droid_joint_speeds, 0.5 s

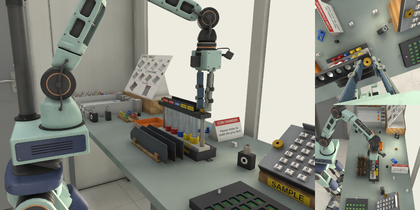R joints 6 22 -22 95 9 65 152, 481 -192 204, 0 0 -100, -4 -100 0, 35. Torso joints 355. Base. Camera -27 -887 383, 42 88 -21, 90 -43 0

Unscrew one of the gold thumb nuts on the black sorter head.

[0.00, 0.01, 0.00, 0.00, 0.01, 0.00, 0.00, 1.00, 0.000, 0.000, 0.000, 0.000]
